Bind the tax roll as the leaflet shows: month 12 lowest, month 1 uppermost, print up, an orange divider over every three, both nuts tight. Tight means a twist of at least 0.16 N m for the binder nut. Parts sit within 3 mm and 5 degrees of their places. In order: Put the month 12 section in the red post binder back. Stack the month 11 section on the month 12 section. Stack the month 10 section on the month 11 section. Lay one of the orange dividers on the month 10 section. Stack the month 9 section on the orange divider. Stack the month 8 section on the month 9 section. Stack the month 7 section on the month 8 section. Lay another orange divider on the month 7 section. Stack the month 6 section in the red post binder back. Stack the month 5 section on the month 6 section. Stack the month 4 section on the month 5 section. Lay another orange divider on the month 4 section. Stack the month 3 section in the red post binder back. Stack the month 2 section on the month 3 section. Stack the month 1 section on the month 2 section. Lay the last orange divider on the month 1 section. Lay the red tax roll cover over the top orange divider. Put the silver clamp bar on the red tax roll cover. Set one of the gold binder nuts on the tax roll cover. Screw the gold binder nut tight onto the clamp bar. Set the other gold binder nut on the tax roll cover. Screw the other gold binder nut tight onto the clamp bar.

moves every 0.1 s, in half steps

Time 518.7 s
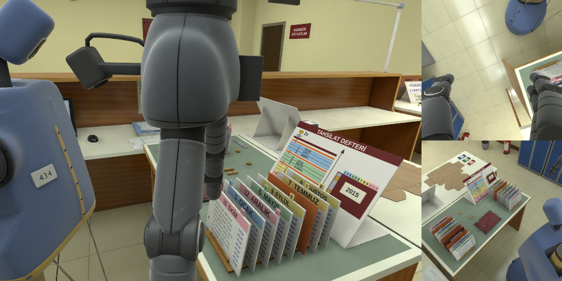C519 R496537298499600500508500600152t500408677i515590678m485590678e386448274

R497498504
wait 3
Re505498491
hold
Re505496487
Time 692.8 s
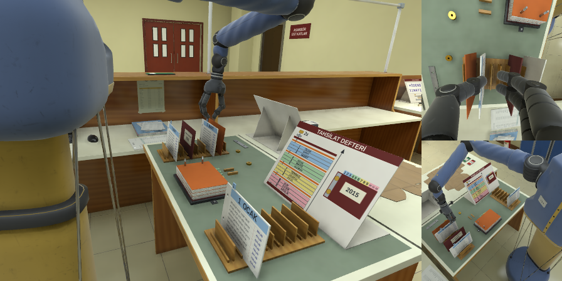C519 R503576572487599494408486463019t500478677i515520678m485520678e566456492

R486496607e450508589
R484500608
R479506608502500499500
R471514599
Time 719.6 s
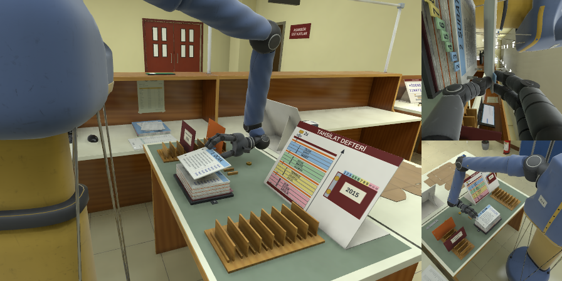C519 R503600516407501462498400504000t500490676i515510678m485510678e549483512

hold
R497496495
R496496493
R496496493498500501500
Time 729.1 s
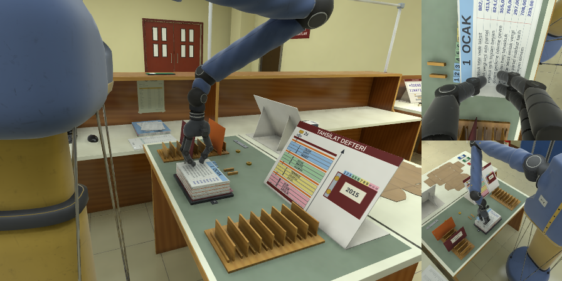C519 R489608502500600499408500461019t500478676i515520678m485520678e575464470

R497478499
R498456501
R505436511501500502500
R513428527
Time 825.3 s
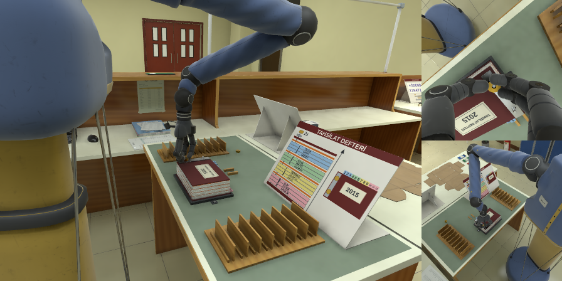C519 R475609506500600499532502595008t500483657i515505656m485523662e569476480

hold
Ri500511507m500477486
Rt500512493i500510507m500482491
R502502499t500506496i500505503m500489494
Rt500499500i500501500m500499500
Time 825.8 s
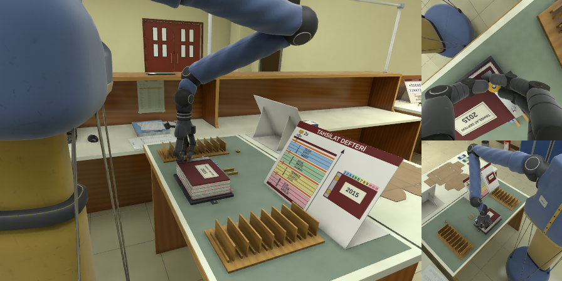C519 R475609506500600499532501595008t500483657i515505656m485523662e569476479

R502500499t500498500i500502500m500502500
R502498499t500497500i500504500m500503500
R504484498t500496500i500506501m500505500
R504464498500498500500t500492501i500518503m500508500
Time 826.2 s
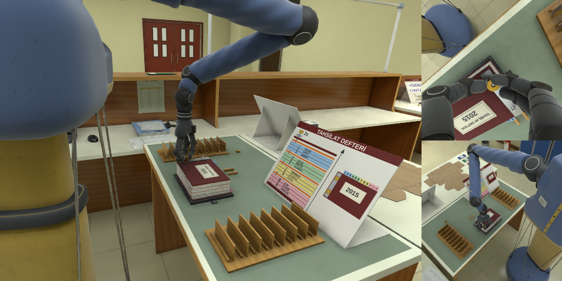C519 R476608506500600499533501595016t500479657i515509656m485526662e569476479

R507450505500488500500t500489502i500521503m500509499
R512450514502478499500t500491502i500517503m500504499
R518462523501468497500m500499499
R522480527499462498500i500504501e508478489
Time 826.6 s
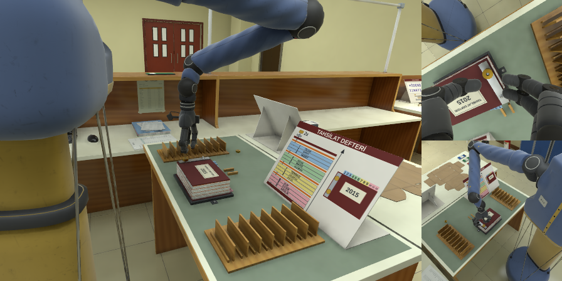C519 R479599510500600500515500599039t500469659i515528659m485531661e571471476

R524494531500462500500i500502501e505478491
R526496530500462500500e507480488
R525496528500460500500e506488486
R525496528500460500500
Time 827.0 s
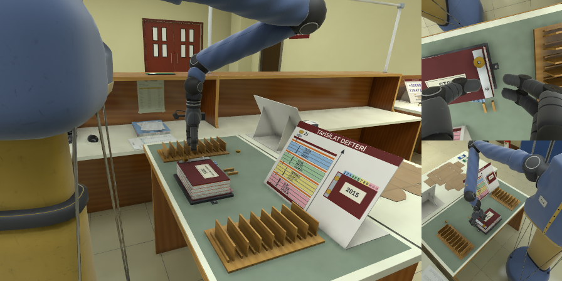C519 R485599516500600499486501599039t500468659i515530660m485530661e572467475

R525498528502462499500
R523498529502462499500
R523498529502462499500
R525496528500462500500
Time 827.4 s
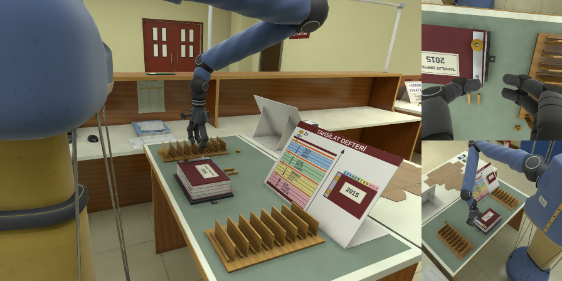C519 R490599523500600500459500591039t500468659i515530660m485530661e573466474

R525496528500462500500
R525496528501460497500
R525498528501460497500
R525498528500460500500
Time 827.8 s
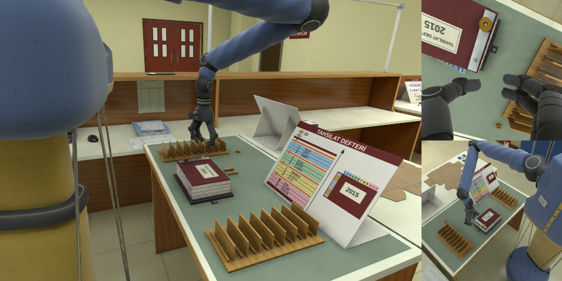C519 R496599529501600499434501575039t500468659i515530660m485530661e573465473

R525496528500462500500
R526496530502462499500
R526496530502462499500
R525496528502462499500
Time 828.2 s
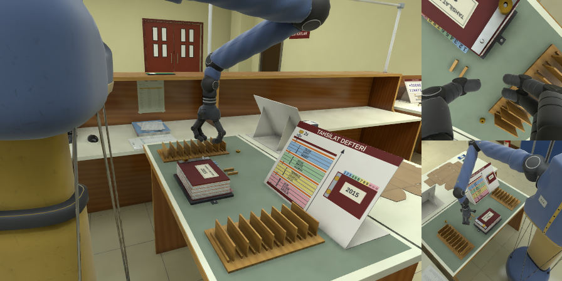C519 R502599536500600500416500554039t500468659i515530660m485530661e574465473

R525496528502460499500
R525496528500460500500
R523496529500462500500
R524496531502462499500e497492508
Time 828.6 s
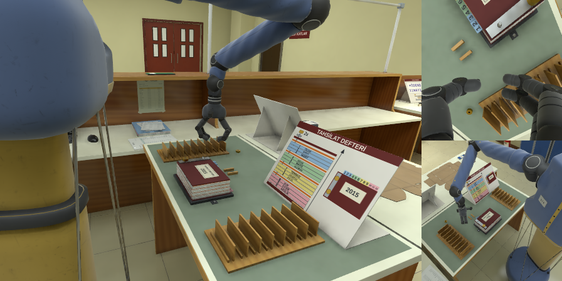C519 R507599542500600500404500528039t500468659i515530660m485530661e574464473

R527498532502462499500e497494508
R530496534502460499500
R534496537502460499500
R535496541500462500500
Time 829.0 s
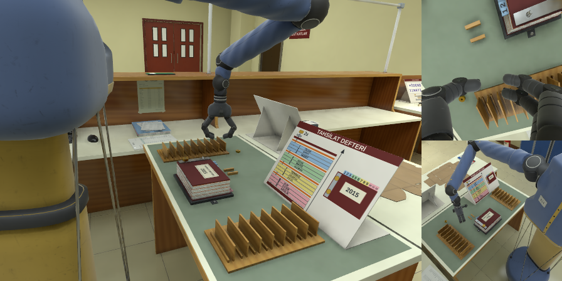C519 R514599550500600500400500499039t500468659i515530660m485530661e573463474

R536496542499462498500
R536496542501462497500
R536496542502460499500
R535496541502460499500
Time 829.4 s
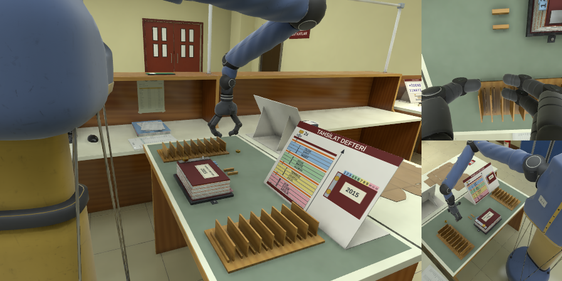C519 R522599560500600500404500470039t500468659i515530660m485530661e572464477

R535496541502462499500
R536496542502462499500
R536496542501462497500
R534496541501460497500
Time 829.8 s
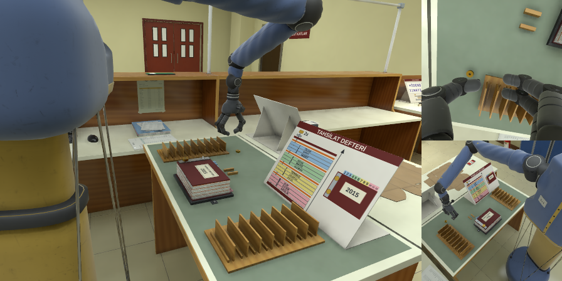C519 R530599569500600500417500445039t500468659i515530660m485530661e571464480

R534496541502460499500
R536496542502460499500e488502526
R535498539502462499500e487502529
R532500538502462499500e487502529
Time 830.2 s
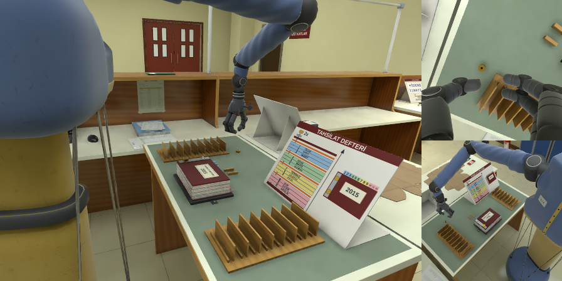C519 R538599578499600500436500423039t500468659i515530660m485530661e569464485

R527508532502462499500
R524514526501462497500
R519524520501460497500
R512532514502460499500
